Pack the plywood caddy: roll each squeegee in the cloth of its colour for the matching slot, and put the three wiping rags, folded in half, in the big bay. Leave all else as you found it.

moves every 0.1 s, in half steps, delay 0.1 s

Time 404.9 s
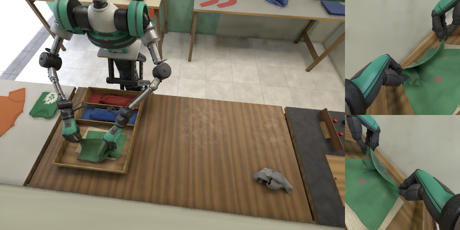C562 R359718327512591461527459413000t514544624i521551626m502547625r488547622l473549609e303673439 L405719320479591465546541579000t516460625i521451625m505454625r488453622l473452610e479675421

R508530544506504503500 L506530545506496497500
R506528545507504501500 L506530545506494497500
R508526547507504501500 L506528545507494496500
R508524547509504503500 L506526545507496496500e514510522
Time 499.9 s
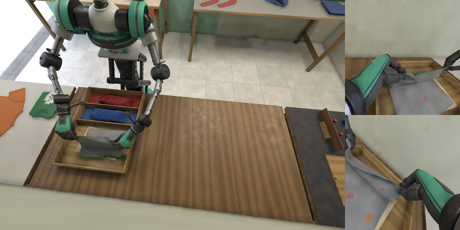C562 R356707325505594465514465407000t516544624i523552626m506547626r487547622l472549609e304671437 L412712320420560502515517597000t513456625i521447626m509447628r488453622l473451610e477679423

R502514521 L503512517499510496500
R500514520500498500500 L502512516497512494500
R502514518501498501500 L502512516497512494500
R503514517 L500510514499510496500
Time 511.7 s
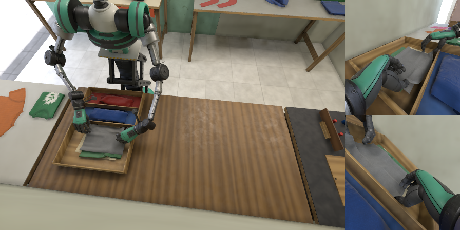C562 R359729348506595470519469407028t515525624i521569626m504568625r488569622l473571610e300680452 L416726340445578531567519571026t515474624i521433625m504432625r487432622l472430609e476678420

R499488510 L510486507497498497500
R497482509501498499500 L510482507496498496500
R496476507 L509476506496498496500
R497470506504496499500 L506472506496496496500
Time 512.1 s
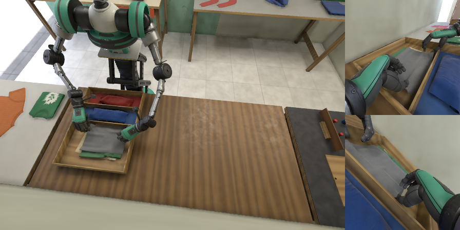C562 R359725350507595470520470407028t515526624i521569626m504568625r488569622l473571610e297678453 L418723341447580528567519572026t515474624i521433625m504432625r487432622l472430609e480678423

R499470504 L503472506496496496500
R499468501504496499500 L503472503496496496500
R497468500503496500500e486478489 L501474501497496494500e524490507
R497470500504496499500 L500474503496496493500
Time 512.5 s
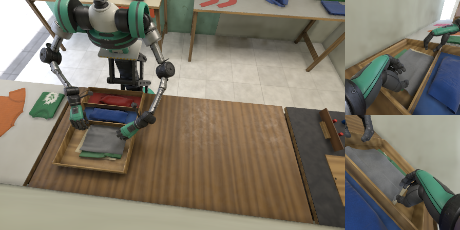C562 R359719350508596473522472407028t515526624i521569626m504568625r488569622l473571610e294674452 L418718342449582524565519573026t515474624i521433625m504432625r487432622l472430609e485677425

R497472500504496499500 L499474501496496493500
R497472500504496499500 L499474501494496492500
R497472497506496500500 L499474501494496492500
R497472497506496500500 L496476501494496492500
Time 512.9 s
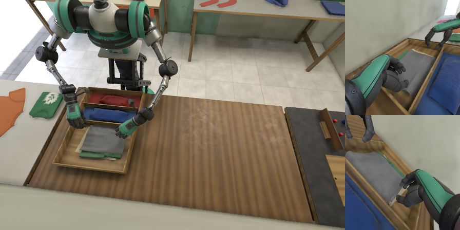C562 R358714350509597476524475406028t515526624i521569626m504568625r488569622l473571610e292671450 L418712342453586519564518574026t515474624i521433625m504432625r487432622l472430609e489675426

R497472497504496499500 L497476500496494490500
R497472497504496499500 L496476499496494490500
R499476496504496499500 L496476499494496492500
R497480494503496500500 L496480499496496493500
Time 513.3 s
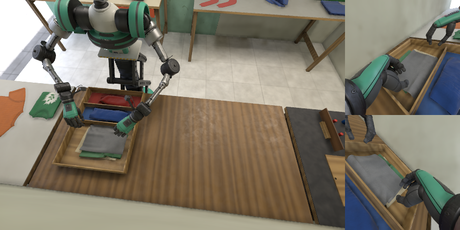C562 R358708350511597480527478406028t515526624i521569626m504568625r488569622l473571610e291668448 L418708341458590515563517576026t515474624i521433625m504432625r487432622l472430609e492673426

R499484496503498500500 L496484499497498494500
R497488497503498500500 L497490500499498496500
R499492499 L497494500
L500496500499500499500
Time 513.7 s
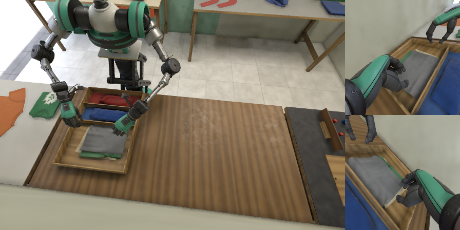C562 R357706349511598482528479406028t515526624i521569626m504568625r488569622l473571610e291666447 L417706341461591513562516577026t515474624i521433625m504432625r487432622l472430609e492672426

hold
hold
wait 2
R497494503500498500500t500497500i500502500m500503500r500503500l500503500 L501494504499500499500t500503500i500497500m500497500r500497500l501497500
R494486506503496500500t500491500i500508500m500508500r500508500l500509500 L504486507499502496500t500508500i500491500m500492500r500491500l501491500
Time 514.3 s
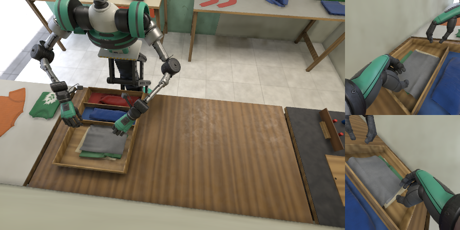C562 R357706349511598482529479407029t515525624i521569626m504569625r488569622l473571610e291666447 L417705341462592512562516577027t515474624i521432625m504432625r487432622l472430609e493672426

R490474510503494500500t500486500i500513500m500514500r500514500l501511500 L507476510498504493500t500514500i500486500m500487500r500489500l501489500
R487468516504492501500t500483500i500517500m500516500r500516500l500516499 L509468514496504490500t500517500i500483500m500485500r500487500l500484500
R482462519507490501500t500482500i500518500m500518500r500518500l500515498 L512460520494506489500t500518500i500483500m500483500r500485500l499483498
R480458523507488501500t500484500i500516499m500515500r500515499l499514497 L516456524494508486500t500517500i500484500m500483500r500483500l499485496
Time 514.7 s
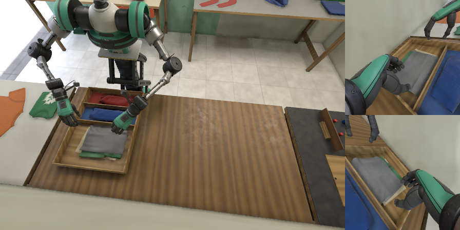C562 R355700352511598486534482408065t515507624i521587626m504587625r488587622l473589609e287662448 L419700344468594510565514574063t515492625i521414626m504415626r487416622l472411609e496669426

R478454526507488501500m500510500l500508497 L517454525494508486500r500486500
R476454527507488501500i500504500l500504498 L519456527494508486500
R478456529507488501500r500502500 L517456528496508487500l501500500
R476460530507488501500 L517458528497506489500
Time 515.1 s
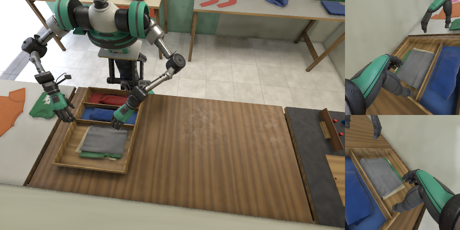C562 R350691358511599491542487410085t515497624i521597626m504596625r487597621l473594607e283656451 L423691349478597508571511570085t515503624i521404625m504403626r487403622l472403606e501664427

R476460530507488501500 L519460529497506492500
R476460533504488501500 L520460531498506493500
R478460534504488501500 L520460534500506494500
R476462536504488501500e479468524 L520462534498504493500e527472515
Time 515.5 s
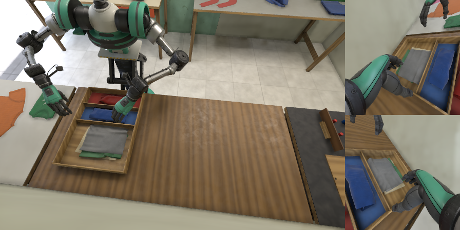C562 R345683365511599495550490414085t515497624i521597626m504597625r487598621l473594607e279651455 L428682355483598507574508567085t515504624i521403625m504403626r487402622l473404606e506660430

R476464536504488501500 L520464534498504493500
R476464536504490501500 L522464535498506493500
R476466538506490503500 L522464535499506496500
R476466538506490503500 L522466535497504494500
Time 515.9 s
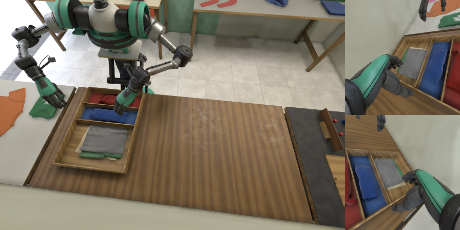C562 R340675373510600499556493418085t515497624i521597626m504597625r487598621l473594607e275645461 L432675362488599505576506564085t515504624i521403625m504403626r487402622l473404606e511654433

R479472536504490501500 L520472534500504494500
R482476530503492500500 L517476528500504494500
R488484524503494500500 L513484521
R492488517503494500500 L509488514500502497500
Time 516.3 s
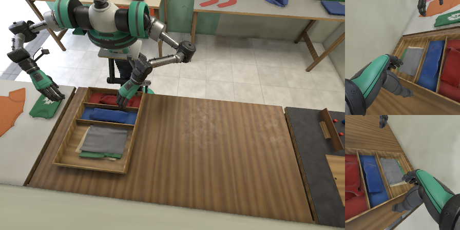C562 R337670379509600501561495421085t515497624i521597626m504597625r487598621l473594607e273641466 L436670368491600505578504563085t515504624i521403625m504403626r487402622l473404606e515650437

L504494507
R499498501
L500500500
hold
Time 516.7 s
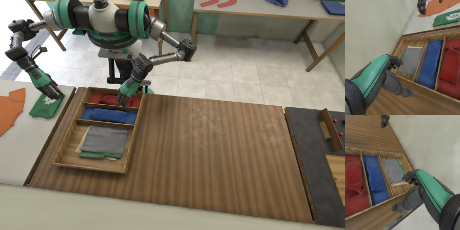C562 R336670380509600502562496422085t515497624i521597626m504597625r487598621l473594607e272640467 L437669369492600505578503562085t515503624i521403625m504403626r487402622l473404606e515650437

hold
hold
hold
hold
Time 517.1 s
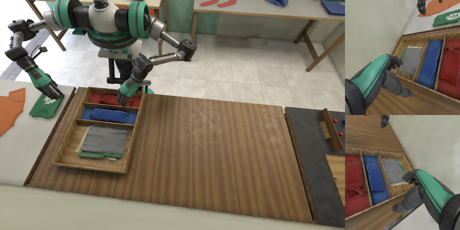C562 R336670380509600502562496422085t515497624i521597626m504597625r487598621l473594607e272640467 L437669369492600505578503562085t515503624i521403625m504403626r487402622l473404606e515650437

hold
hold
hold
hold
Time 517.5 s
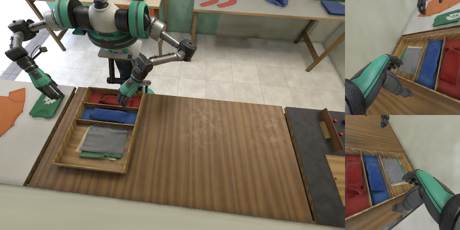C562 R336670380509600502562496422085t515497624i521597626m504597625r487598621l473594607e272640467 L437669369492600505578503562085t515503624i521403625m504403626r487402622l473404606e515650437

done
